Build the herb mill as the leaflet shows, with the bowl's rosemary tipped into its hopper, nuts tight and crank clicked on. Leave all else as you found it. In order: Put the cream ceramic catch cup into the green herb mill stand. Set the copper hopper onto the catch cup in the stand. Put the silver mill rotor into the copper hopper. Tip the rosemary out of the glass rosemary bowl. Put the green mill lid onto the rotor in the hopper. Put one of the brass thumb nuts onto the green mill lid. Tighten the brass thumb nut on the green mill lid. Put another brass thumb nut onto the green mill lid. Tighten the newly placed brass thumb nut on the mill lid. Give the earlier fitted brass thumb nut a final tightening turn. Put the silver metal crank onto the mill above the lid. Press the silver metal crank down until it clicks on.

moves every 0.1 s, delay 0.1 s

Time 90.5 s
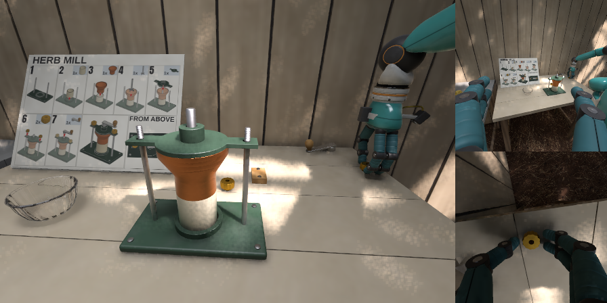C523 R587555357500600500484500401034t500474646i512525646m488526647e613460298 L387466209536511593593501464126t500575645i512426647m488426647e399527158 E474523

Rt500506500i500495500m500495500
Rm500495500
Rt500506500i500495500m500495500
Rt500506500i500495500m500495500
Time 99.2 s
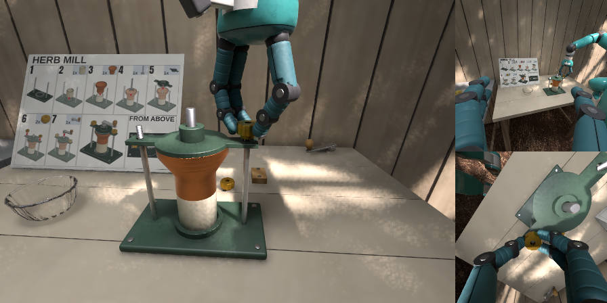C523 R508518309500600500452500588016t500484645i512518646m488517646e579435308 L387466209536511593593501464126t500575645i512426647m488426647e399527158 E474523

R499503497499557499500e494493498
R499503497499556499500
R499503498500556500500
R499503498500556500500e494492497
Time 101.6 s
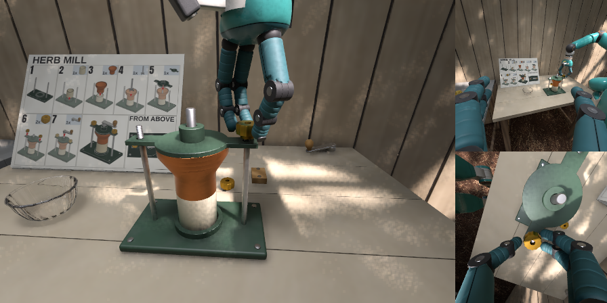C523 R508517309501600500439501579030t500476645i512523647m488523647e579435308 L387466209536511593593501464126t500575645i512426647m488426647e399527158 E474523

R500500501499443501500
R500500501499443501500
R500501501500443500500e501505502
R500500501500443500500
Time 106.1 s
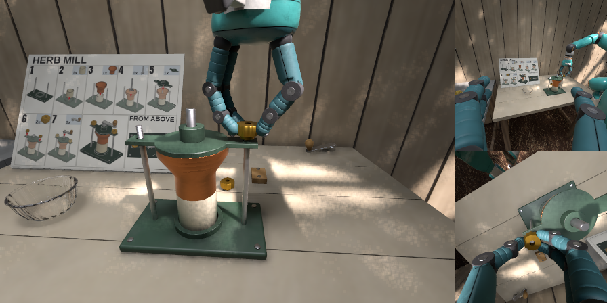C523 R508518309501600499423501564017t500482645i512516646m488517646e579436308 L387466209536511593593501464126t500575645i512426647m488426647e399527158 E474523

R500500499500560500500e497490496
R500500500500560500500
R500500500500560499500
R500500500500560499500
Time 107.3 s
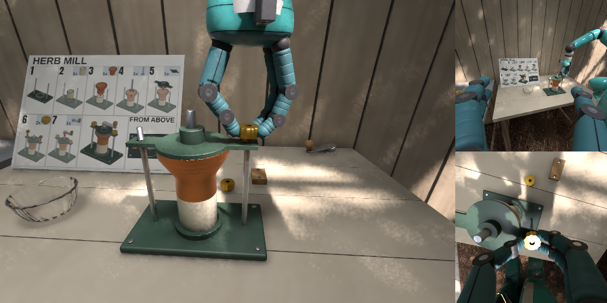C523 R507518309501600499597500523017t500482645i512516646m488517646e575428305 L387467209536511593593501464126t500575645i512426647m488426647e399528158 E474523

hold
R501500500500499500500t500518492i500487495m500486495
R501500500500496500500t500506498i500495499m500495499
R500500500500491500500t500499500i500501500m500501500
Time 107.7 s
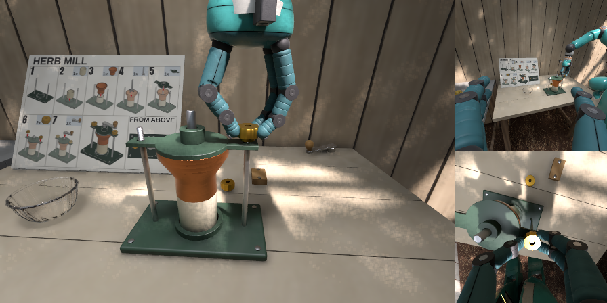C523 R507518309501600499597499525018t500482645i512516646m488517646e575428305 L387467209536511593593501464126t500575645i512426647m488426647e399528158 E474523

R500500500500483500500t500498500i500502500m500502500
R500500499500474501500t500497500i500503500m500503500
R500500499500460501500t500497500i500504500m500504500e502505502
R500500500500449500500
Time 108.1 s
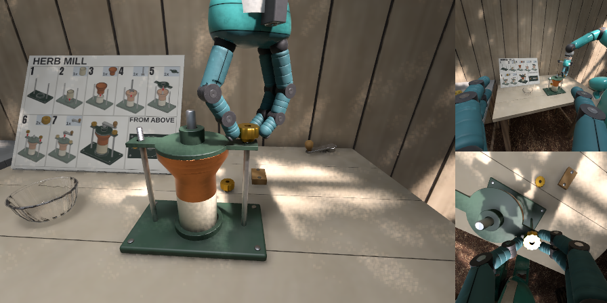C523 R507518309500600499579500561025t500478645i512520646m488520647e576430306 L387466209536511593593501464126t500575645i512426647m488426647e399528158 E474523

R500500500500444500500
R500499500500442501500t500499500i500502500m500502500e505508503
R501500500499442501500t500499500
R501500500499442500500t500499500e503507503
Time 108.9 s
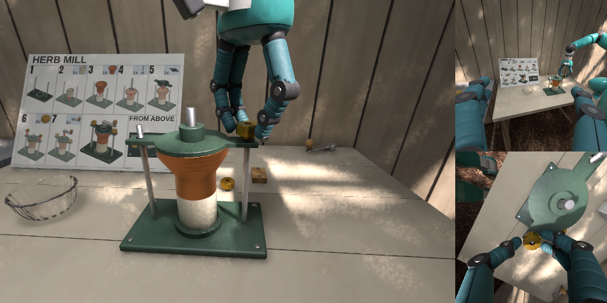C523 R508517309500600500427500568030t500476645i512523646m488523647e579436308 L387466209536511593593501464126t500575645i512426647m488426647e398527158 E474523

R500501501500442500500e501505502
R500500501500442500500
R500499501500442500500
R500500501500443500500e502506502
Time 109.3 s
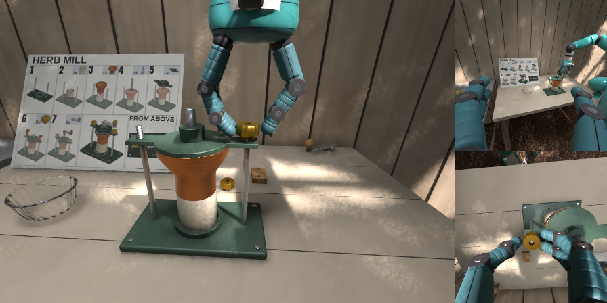C523 R508517310501600500401500488030t500476645i512523646m488523647e580439309 L387466209536511593593501464126t500575645i512426647m488426647e399527158 E474523

R500500501499442500500
R499500500499441501500
R499501500500442501500e501506502
R500500500500443501500
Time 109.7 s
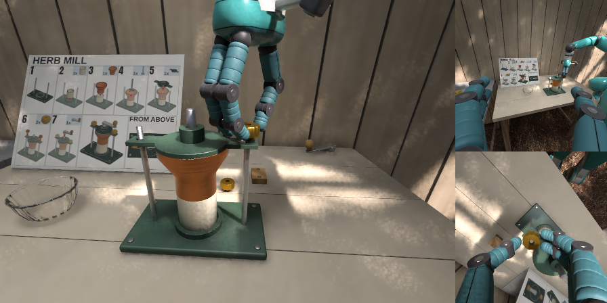C523 R508518310500600499446499416030t500476645i512523646m488523647e580442310 L387466209536511593593501464126t500575645i512426647m488426647e399527158 E474523

R500500500500443500500e500503501
R499500500500442500500
R499500500500442500500
R499501500500442501500e500505502
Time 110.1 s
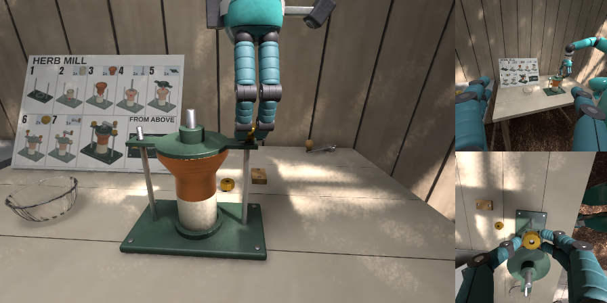C523 R508518310501600499529499404030t500476645i512523646m488523647e580445311 L387466209536511593593501464126t500575645i512426647m488426647e399528158 E474523

R499500500500442501500
R500500499500442501500
R500499499500442501500e501503500
R500500499500446500500
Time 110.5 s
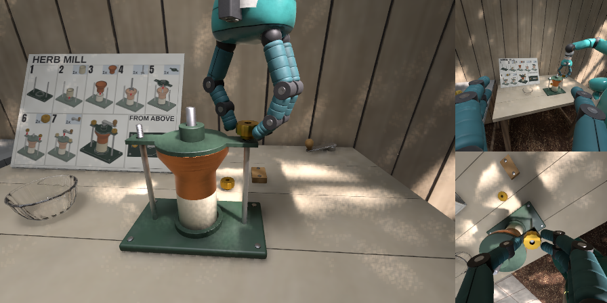C523 R507517310500600499592500461030t500476645i512523646m488523647e581446312 L387466209536511593593501464126t500575645i512426647m488426647e398527158 E474523

R499500500500466500500
hold
R500500500
R500500500500500500500
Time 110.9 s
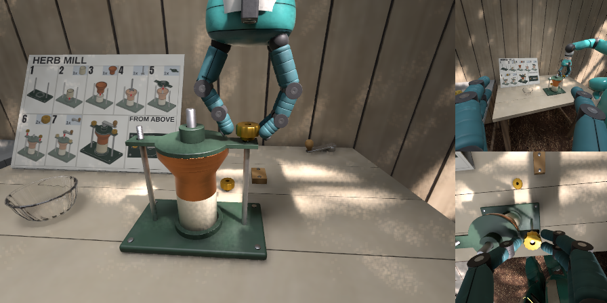C523 R507518310500600499600499490030t500476645i512523646m488523647e581447312 L387466209536511593593501464126t500575645i512426647m488426647e399528158 E474523

R500500500
Rt500504500i500496500m500496500
R500500500500501500500m500495500
R500500500500502500500t500504500i500496500m500495500
R500500500500503500500t500504500i500496500m500495500
R500500500500505500500t500499500i500496500m500498500
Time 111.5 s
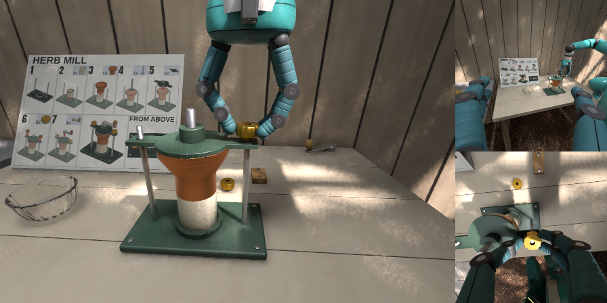C523 R507518310501600499599499488023t500479645i512520646m488520647e581447312 L387466209536511593593501464126t500575645i512426647m488426647e399527158 E474523

R500500500500509500500t500501500i500499500
R500500500500515500500t500510497i500494498m500492497
R500500500500532500500t500520492i500488495m500485494
R500500500500550499500t500525488i500482493m500479492e499492498
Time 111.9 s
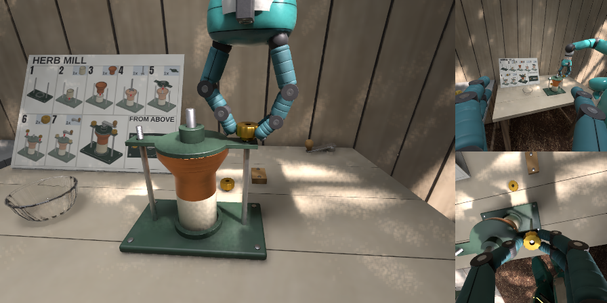C523 R507518310500600499595499469020t500481645i512518646m488519647e581447312 L387466209536511593593501464126t500575645i512426647m488426647e399527158 E474523

R500500500500557499500i500483493m500480492
R501499500501559499500t500524489i500482493m500480492
R501499500500560500500
R501499500500559500500e500493498
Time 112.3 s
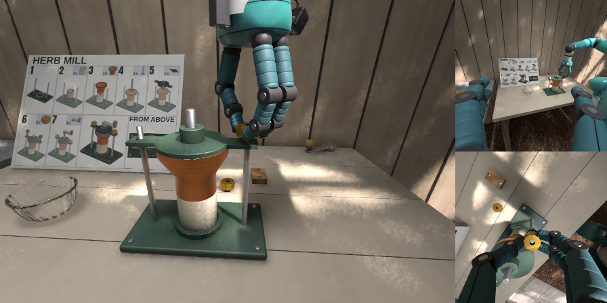C523 R508518310501600500539499408017t500482645i512517646m488517646e581445311 L387466209536511593593501464126t500575645i512426647m488426647e399528158 E474523

R501499500500560499500
R501499499500560499500
R501499499500559499500e498492497
R501499499500559499500
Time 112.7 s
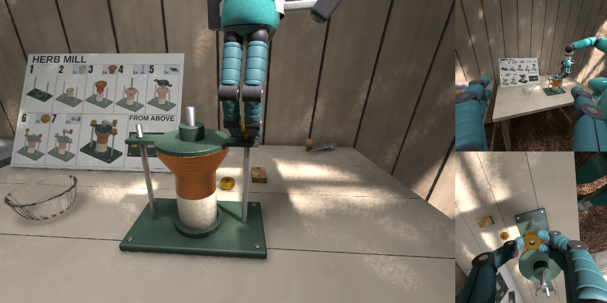C523 R508518310500600499453500412017t500482645i512516646m488517646e580441310 L387466209536511593593501464126t500575645i512426647m488426647e398527158 E474523

R500499499501560499500
R500499499501559500500e499494498
R500499499500559500500
R500499499500559500500e498492497
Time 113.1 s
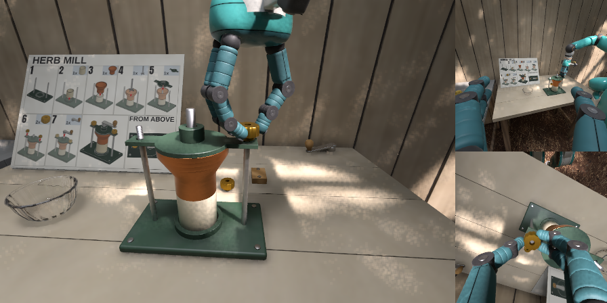C523 R508518310500600500402500482017t500482645i512516646m488517646e580439309 L387466209536511593593501464126t500575645i512426647m488426647e398527158 E474523

R500499499500559499500
R499499499500559499500
R499499499500559500500e497494498
R499499499500560500500
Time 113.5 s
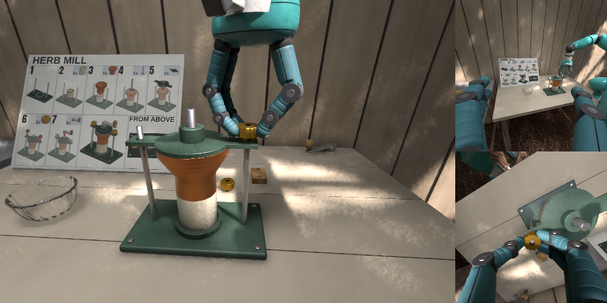C523 R508518309501600499424501565017t500482645i512516646m488517646e579436308 L387466209536511593593501464126t500575645i512426647m488426647e398528158 E474523

R499499499500559499500e496491497
R499499500500559499500
R499499500500560499500
R499499500500559500500e495491496
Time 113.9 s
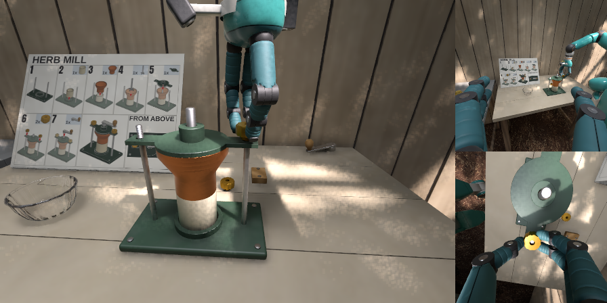C523 R508518309501600499503501600017t500482645i512516646m488517646e577433307 L387466209536511593593501464126t500575645i512426647m488426647e398527158 E474523

R499499500500559500500
R499500501500560499500
R499500501500560499500e495492497
R500499501501556499500
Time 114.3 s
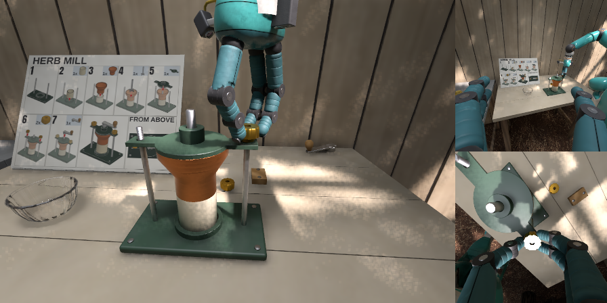C523 R507518309501600499580500560017t500482645i512516646m488517646e575430306 L387466209536511593593501464126t500575645i512426647m488426647e399528158 E474523

R500499501500534500500
R500499500500512500500
hold
hold
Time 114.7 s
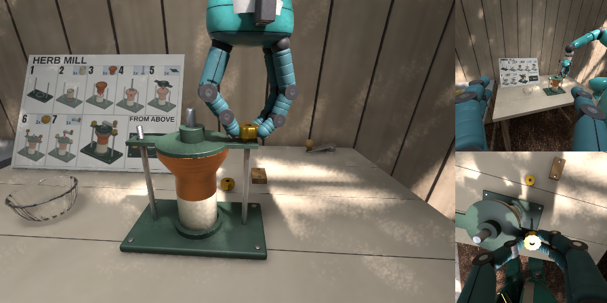C523 R507518309501600499597500523017t500482645i512516646m488517646e575428305 L387466209536511593593501464126t500575645i512426647m488426647e399527158 E474523

hold
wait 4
R501498500500496500500t500512495i500491497m500490497
R501498500500491500500t500499500i500499500m500499500
R500499499500483500500t500499500i500501500m500501500
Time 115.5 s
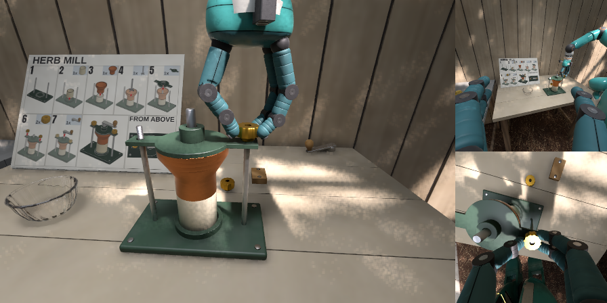C523 R507518309501600499596499527018t500482645i512517646m488517646e575429305 L387466209536511593593501464126t500575645i512426647m488426647e399527158 E474523

R500499499500474501500t500498500i500503500m500503500e502501500
R500499499500461501500t500497500i500504500m500504500
R501500499500449500500
R501501499499443500500i500502499e503509504
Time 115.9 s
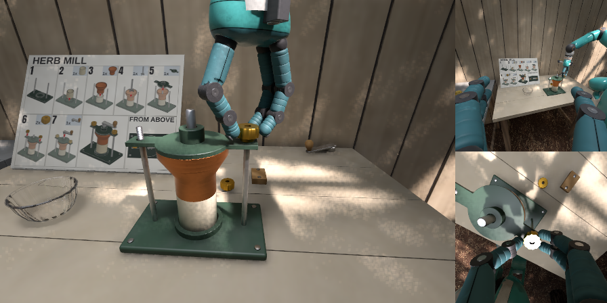C523 R507518309500600500573500568026t500478645i512521647m488521647e576431306 L387466209536511593593501464126t500575645i512426647m488426647e399528158 E474523

R501500500499442500500
R501500500500442501500i500501500
R501500500500442501500t500499500m500501500e503506502
R501500500500443500500i500501501
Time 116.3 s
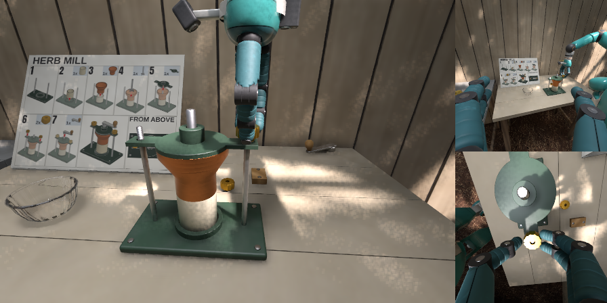C523 R508518309500600499494501600028t500477645i512522646m488522647e578434307 L387466209536511593593501464126t500575645i512426647m488426647e399528158 E474523

R500500500500442500500t500499500
R500500501500441501500e503506502
R500500501500442501500
R500500500500442500500
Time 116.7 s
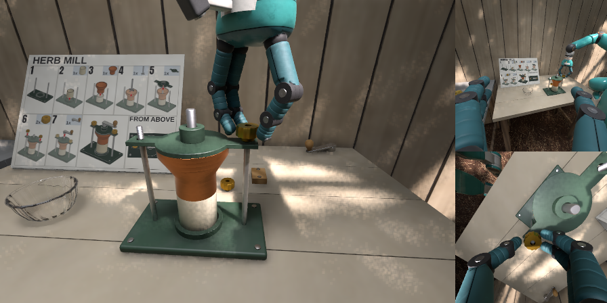C523 R508518309500600500420500560030t500476645i512523647m488523647e579437309 L387466209536511593593501464126t500575645i512426647m488426647e399527158 E474523

R500500500500442500500
R500500501499442500500e502505502
R500500501499443500500
R500500501500442501500
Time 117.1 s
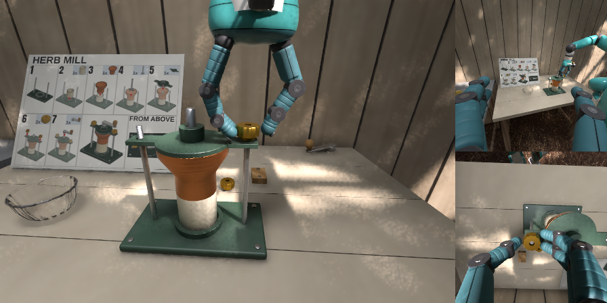C523 R508518309501600499403501477030t500476645i512523647m488523647e580440310 L387466209536511593593501464126t500575645i512426647m488426647e398527158 E474523

R500500501500442501500e502505501
R500500500500442500500
R499500500500442500500
R499501500500442501500e500506502
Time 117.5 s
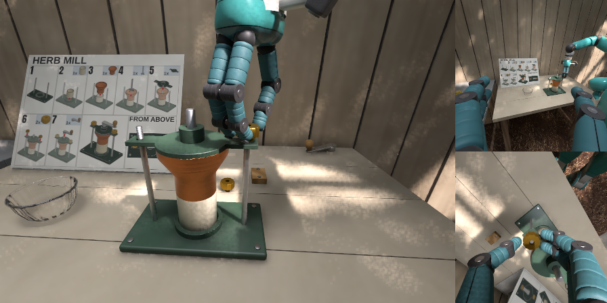C523 R508518310501600499455500411030t500476645i512523647m488523647e580443311 L387466209536511593593501464126t500575645i512426647m488426647e399528158 E474523

R499499500500442501500
R500499500500442500500e500503501
R500500500500442500500
R499500500500442501500
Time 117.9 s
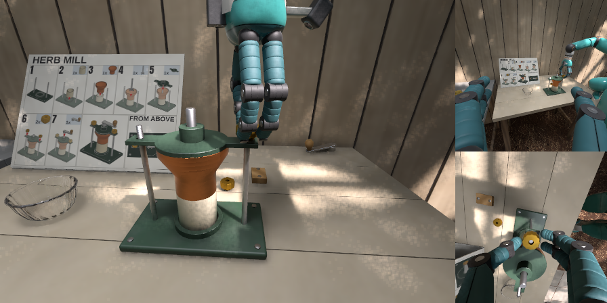C523 R508518310501600500540499408030t500476645i512523647m488523647e581445311 L387466209536511593593501464126t500575645i512426647m488426647e399527158 E474523

R499501499500442501500e500506502
R500500499500442500500
R500500499500446500500e500503501
R499500500500466500500
